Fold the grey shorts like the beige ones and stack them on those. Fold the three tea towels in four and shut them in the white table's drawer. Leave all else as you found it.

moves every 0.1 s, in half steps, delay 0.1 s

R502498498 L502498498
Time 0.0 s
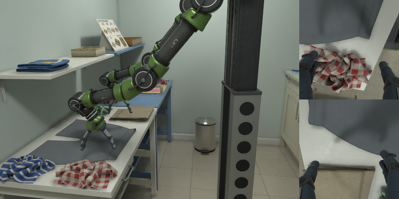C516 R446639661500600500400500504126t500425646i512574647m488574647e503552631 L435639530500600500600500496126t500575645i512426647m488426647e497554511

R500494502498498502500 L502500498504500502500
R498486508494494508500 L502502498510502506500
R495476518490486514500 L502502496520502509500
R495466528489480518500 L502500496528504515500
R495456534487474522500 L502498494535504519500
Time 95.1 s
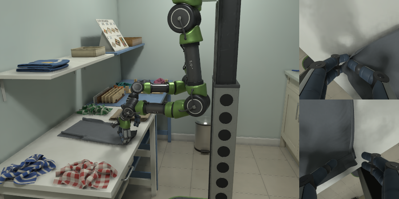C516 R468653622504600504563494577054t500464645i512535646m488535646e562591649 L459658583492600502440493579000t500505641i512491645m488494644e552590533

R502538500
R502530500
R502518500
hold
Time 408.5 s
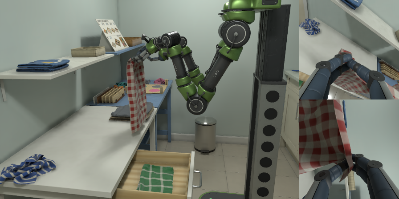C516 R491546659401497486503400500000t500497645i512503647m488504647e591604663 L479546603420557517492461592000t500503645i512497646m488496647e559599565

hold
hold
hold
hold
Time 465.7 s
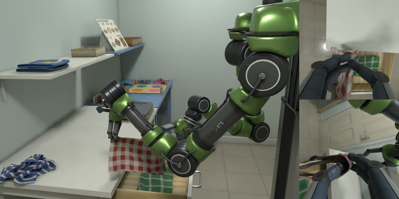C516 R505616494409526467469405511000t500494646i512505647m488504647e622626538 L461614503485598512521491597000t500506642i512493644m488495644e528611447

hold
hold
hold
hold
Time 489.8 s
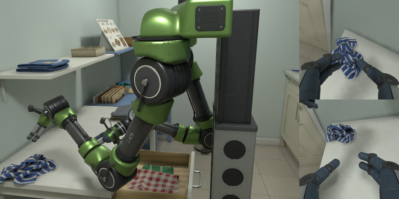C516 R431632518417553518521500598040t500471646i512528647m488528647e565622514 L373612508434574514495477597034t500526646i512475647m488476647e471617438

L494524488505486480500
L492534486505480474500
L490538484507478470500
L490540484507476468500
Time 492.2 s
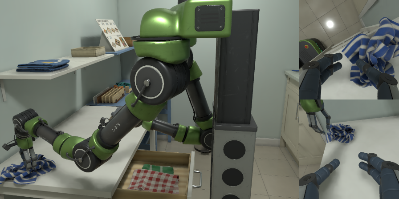C516 R431632518417553518521500598040t500471646i512528647m488528647e565622514 L365643500500600500428500570029t500524646i512478647m488477647e451602444

L482466517
L477466521500496500500
L471476525
L467486527500496500500
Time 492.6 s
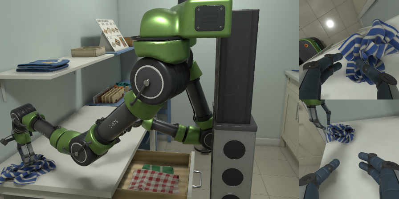C516 R431632518417553518521500598040t500471646i512528647m488528647e565622514 L361638504500600500427500568029t500523646i512478647m488477647e447596447

L467496527
L473502521
L478506515
L488504508
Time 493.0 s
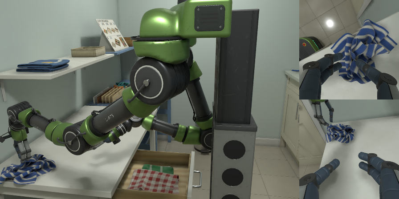C516 R431632518417553518521500598040t500471646i512528647m488528647e565622514 L356639508500600500426501568028t500523646i512478647m488477647e442589451

hold
hold
hold
L502508498t500499500m500501500
L502518496
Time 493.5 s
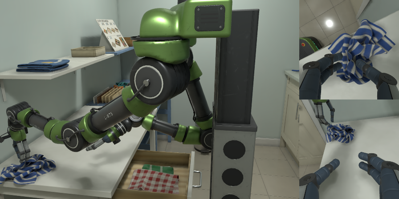C516 R431632518417553518521500598040t500471646i512528647m488528647e565622514 L355639509500600500426500568028t500523646i512478647m488477647e441588451

L502526496
L502526496500500502500
L502524496
L502520496
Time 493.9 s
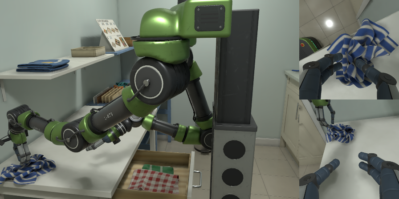C516 R431632518417553518521500598040t500471646i512528647m488528647e565622514 L355643508500600500426500568027t500522646i512478647m488478647e442589451

L502512498
L502506498
hold
hold
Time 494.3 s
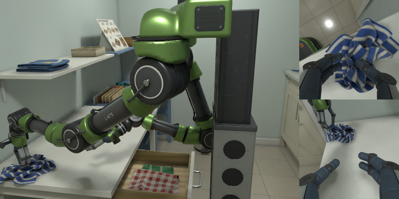C516 R431632518417553518521500598040t500471646i512528647m488528647e565622514 L355646508499600500426500568027t500522646i512478647m488478647e442589451

L502498498t500497500i500504500m500504500
Lt500493498i500505499m500505499
Lt500497500i500503500m500503500
hold
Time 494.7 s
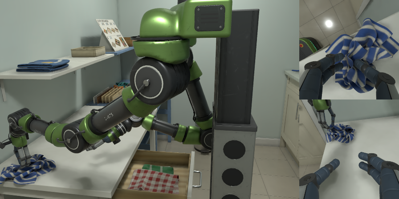C516 R431632518417553518521500598040t500471646i512528647m488528647e565622514 L355646508499600500426500568020t500519646i512482647m488482647e442589451

Lt500498500i500503500m500503500
Lt500494498i500505498m500505498
Lt500498500i500503500m500503500
Lt500495498i500504499m500504499
Lt500499501i500501501m500501501
Lt500497499i500502499m500502499
Lt500489496i500509497m500509497
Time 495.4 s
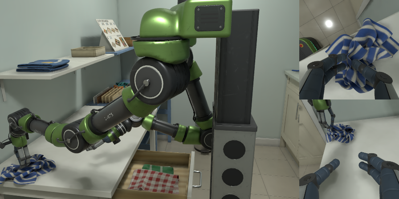C516 R431632518417553518521500598040t500471646i512528647m488528647e565622514 L355646508499600500426500568010t500513645i512486646m488487646e442589451

Lt500480490i500517493m500517493
Lt500480489i500516493m500516493
Lt500485492i500513494m500514494
Li500513494
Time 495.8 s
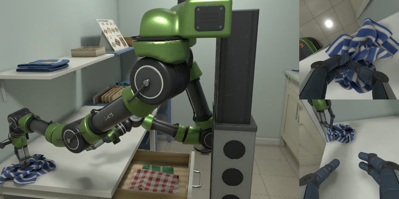C516 R431632518417553518521500598040t500471646i512528647m488528647e565622514 L355646508499600500426500568000t500503640i512494643m488494643e442589451

hold
Lt500486492m500513494
hold
Lt500485492
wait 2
L504484500i500513494m500514494
L508466502500502502500
L514442506502502504500
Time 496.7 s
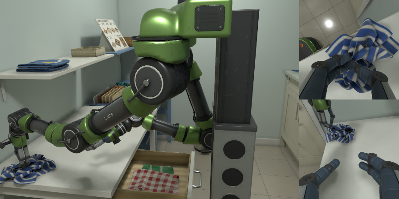C516 R431632518417553518521500598040t500471646i512528647m488528647e565622514 L355645508499600500426500568000t500503641i512495644m488495644e442589451

L520426507502504506500t500485491m500514493
L526418509502506508500i500514493
L532416511502506510500
L538418511502506512500
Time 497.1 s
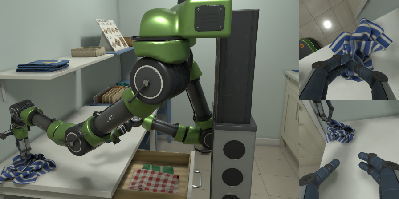C516 R431632518417553518521500598040t500471646i512528647m488528647e565622514 L358633510495600501428496569000t500503641i512495644m488495644e446593451

L540416511502508514500
L542418509502508516500
L544418509503508518500
L548420509503508518500
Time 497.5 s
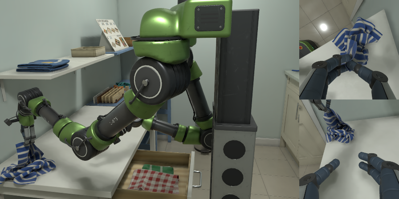C516 R431632518417553518521500598040t500471646i512528647m488528647e565622514 L364619512487599503432489572000t500503641i512495644m488495644e450598451

L546422507503508518500
L540434505502506514500i500513494
L532450505500506512500
L520470501
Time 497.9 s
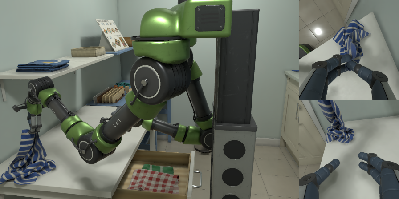C516 R431632518417553518521500598040t500471646i512528647m488528647e565622514 L371607513477597505436481575000t500503641i512495644m488495644e454600452

hold
L504494498
hold
hold
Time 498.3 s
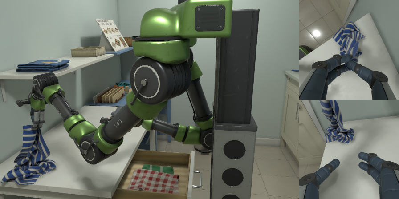C516 R431632518417553518521500598040t500471646i512528647m488528647e565622514 L373604514475597505438480576000t500503641i512495644m488495644e455600452

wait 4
B499498500
B497493500
B495486500
B492479501
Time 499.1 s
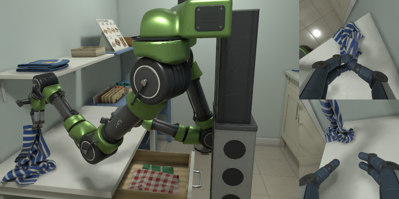C516 R432632519417553518521500598040t500471646i512528647m488528647e567622517 L373604515475597505438480576000t500503641i512495644m488495644e456600455

B489473501
B486467501
B485462501
B483457501
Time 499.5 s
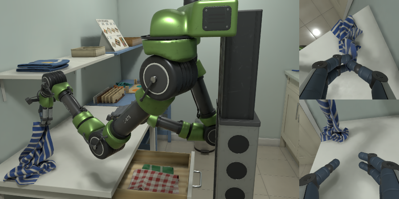C516 R440632530417553518521500598040t500471646i512528647m488528647e575622529 L381604526475597505438480576000t500503641i512495644m488495644e465600467

B481452501
B478447501
B477443501
B476440501
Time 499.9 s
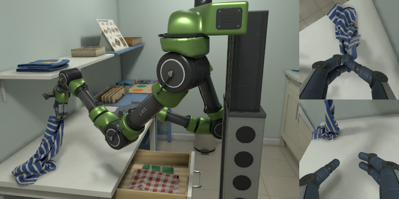C516 R452632549417553518521500598040t500471646i512528647m488528647e588622550 L393604544475597505437480575000t500503641i512495644m488495644e478600487

B475437501
B474435502
B473433502
B473432502
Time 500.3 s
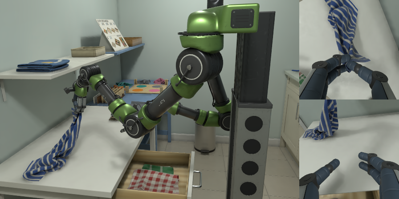C516 R468632574417553517520500598040t500471646i512528647m488528647e604622575 L409604569475597505437480575000t500503641i512495644m488495644e494600512

B473432501
B473433501
B473434501
B474435502
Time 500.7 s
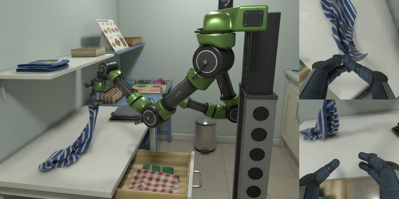C516 R485632600417553517520500598040t500471646i512528647m488528647e621622602 L426604595475597505437480575000t500503641i512495644m488495644e511600538

B475437502
B476440502
B477444501
B479448501
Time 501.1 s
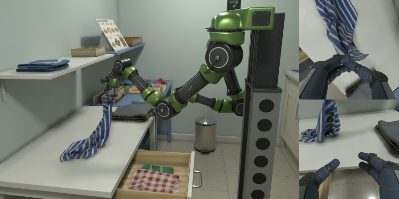C516 R500632624417553516519500598040t500471646i512528647m488528647e635622625 L442604618475597505436480575000t500503641i512495644m488495644e526600561

B481453501
B483458501
L500500496502500500500 B485463501
B487468501
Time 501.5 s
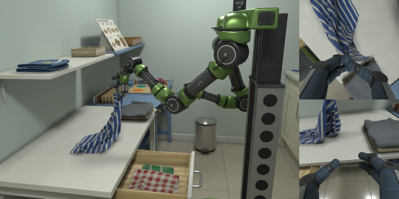C516 R511632642417553516519500598040t500471646i512528647m488528647e646622643 L453604636475597505436480574000t500503641i512495644m488495644e537600578

L502498496 B490475500
B493481500
B495487500
hold
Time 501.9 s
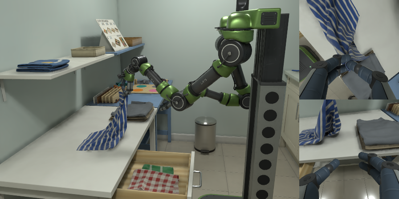C516 R517632651417553516519500598040t500471646i512528647m488528647e651622651 L459604645475597505436480574000t500503641i512495644m488495644e542601586

hold
hold
hold
hold
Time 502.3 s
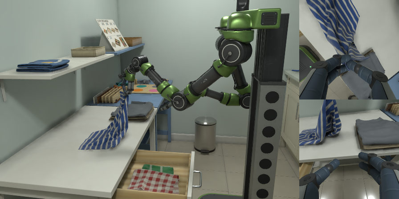C516 R517632651417553516519500598040t500471646i512528647m488528647e651622651 L459604645475597505436480574000t500503641i512495644m488495644e542601586

hold
hold
hold
hold
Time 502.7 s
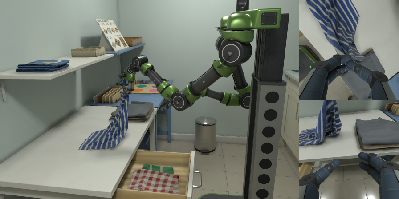C516 R518632651417553516519500598040t500471646i512528647m488528647e651622651 L459604646475597505436480574000t500503641i512495644m488495644e542601586

hold
hold
R502492498 L502492498
R502478498e498482500 L502478498e498480500
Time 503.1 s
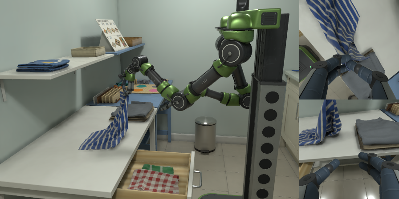C516 R517632651417553516519500598040t500471646i512528647m488528647e651622651 L459604645475597505436480574000t500503641i512495644m488495644e542601586

R502460498e498464500 L502460498e498462500
R502444498e498450500 L502442498e498446502
R502436498e496448500 L504436498e496442502
R502438498e496448500 L502436498e496442502
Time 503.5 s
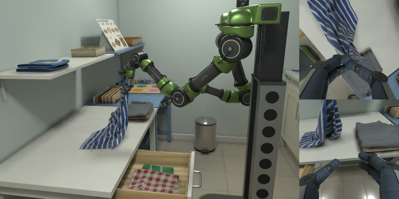C516 R517624651417553516519500598040t500471646i512528647m488528647e651615651 L459596645475597505436480574000t500503641i512495644m488495644e542593586

R502442500e496448500 L502440500e498444502
R502448500e498448500 L502446498e500446500
R502452498e500448500 L502452498e502450498
R502464498e502450500 L502464498e504456496
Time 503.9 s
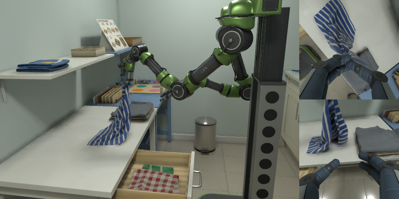C516 R517614652417553516519500598040t500471646i512528647m488528647e651606651 L459586645475597505436480574000t500503641i512495644m488495644e542584586

L502478498
R502492498
hold
hold
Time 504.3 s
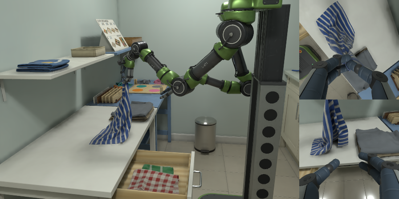C516 R518612651417553516519500598040t500471646i512528647m488528647e651602651 L459584645475597505436480574000t500503641i512495644m488495644e542581586

hold
R500500488500498504500 L508492488502500506500
R499504474500494508500 L515484474502500512500
R499510458502488514500 L523476455505500520500
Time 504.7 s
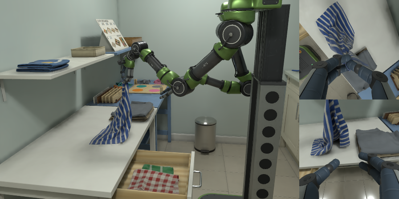C516 R517612650416552515518501598040t500471646i512528647m488528647e652601651 L460583644473596506437477574000t500503641i512495644m488495644e544582585

R496514444503486518500 L528466441505498526500
R496518436503484522500 L532464433505498530500
R494518434503484524500t500502500i500499500m500499500 L534462431505498532500
R492520434503482522500t500501500 L534464431505500532500
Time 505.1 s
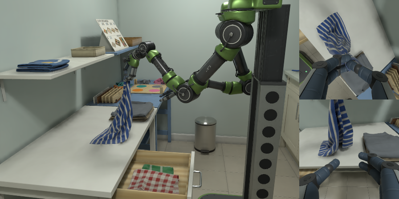C516 R516615640409541508509501600040t500471646i512528647m488528647e654600656 L464578634457590508441465573000t500503641i512495644m488495644e551591578

R490522434503482522500 L532466429505500532500
R486524432501482522500 L530470427505500532500
R482526433499482522500 L530472427507500532500
R478526433499482522500 L530474425507500532500
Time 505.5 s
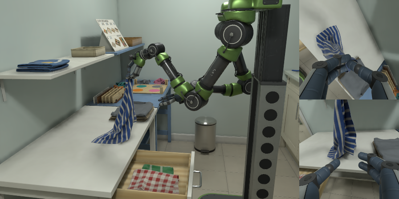C516 R513619629404529499499500600038t500472646i512527647m488527647e652601660 L469572622441580512449452571000t500503641i512495644m488495644e560598570

R478526435499482520500 L530476427507500532500
R480520445500484516500 L526480437505498528500
R485516456500486512500 L521484451503498522500
R491508474500492508500 L513488470
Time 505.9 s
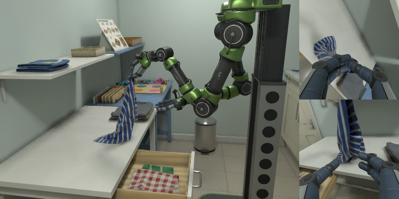C516 R510622619402519490490500599038t500472646i512527647m488527647e646603662 L473569611429569514457442569000t500503641i512495644m488495644e570604561

L508494486500500506500
R500500496
hold
hold
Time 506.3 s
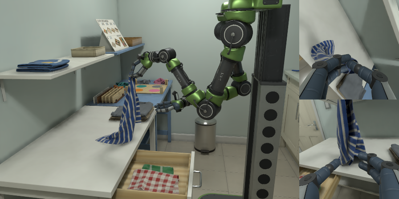C516 R509623617402517488488500599038t500472646i512527647m488527647e645604662 L473568610427567514459441569000t500503641i512495644m488495644e572604560

hold
hold
hold
hold
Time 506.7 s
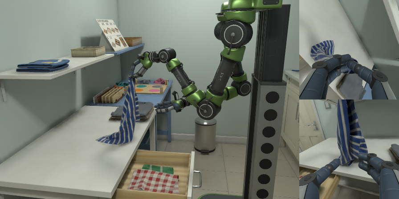C516 R509623617402517488488500599038t500472646i512527647m488527647e645604662 L473568610427567514459441569000t500503641i512495644m488495644e572604560

hold
hold
hold
hold
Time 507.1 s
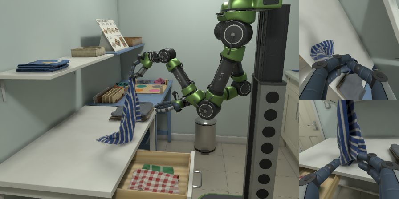C516 R509623617402517488488500599038t500472646i512527647m488527647e645604662 L473568610427567514459441569000t500503641i512495644m488495644e572604560

hold
hold
hold
hold
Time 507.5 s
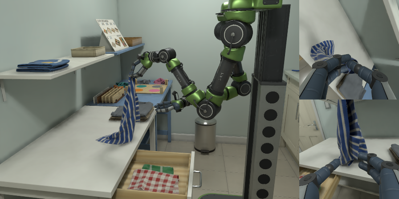C516 R509623617402517488488500599038t500472646i512527647m488527647e645604662 L473568610427567514459441569000t500503641i512495644m488495644e572604560

hold
hold
hold
R498502504502494500500
R494506510504486502500
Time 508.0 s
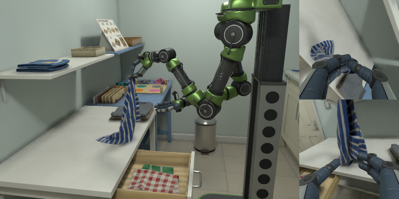C516 R509623617402518488488500599038t500472646i512527647m488527647e645604661 L473568610427567514459441569000t500503641i512495644m488495644e572604560

R489512520508476502500
R487516526510468502500
R483516531512464502500
R483518533512462500500
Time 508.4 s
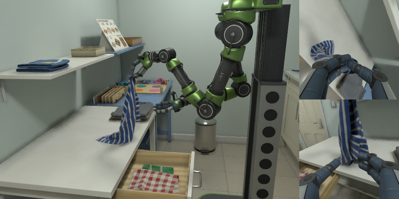C516 R507625620405517475474495596038t500472646i512527647m488527647e640606655 L473568610427567514459441569000t500503641i512495644m488495644e572604560

R481518533512462500500
R483518533512464500500
R485514528510468500500
R491510522508476500500
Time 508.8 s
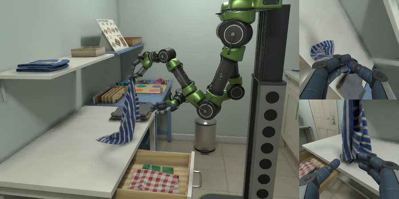C516 R504628625412519456454489588038t500472646i512527647m488527647e628608652 L473568610427567514459441569000t500503641i512495644m488495644e572604560

R494506512506484500500
hold
hold
R502498498500500500500
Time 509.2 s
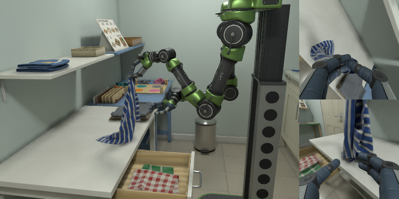C516 R503630628417521449446486583038t500472646i512527647m488527647e624608653 L473568610427567514459441569000t500503641i512495644m488495644e572604560

hold
hold
R492500498496498500500t500502500i500499500m500499500
R480502499494494498500t500508498i500494499m500494499
R464504497490488498500t500504500i500496500m500497500
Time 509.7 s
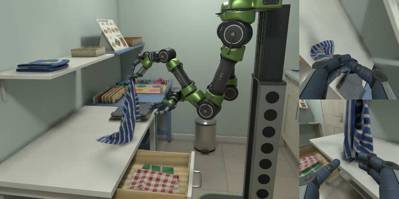C516 R502630627417520448445487583037t500473646i512527647m488527647e622609653 L473568610427567514459441569000t500503641i512495644m488495644e572604560

R452506495486484498500t500507498i500494499m500495499
R444508496484480496500t500515495i500488497m500488497
R442508496484480496500t500503499i500497499m500497499
R450504495486482496500t500495502i500502501m500502501
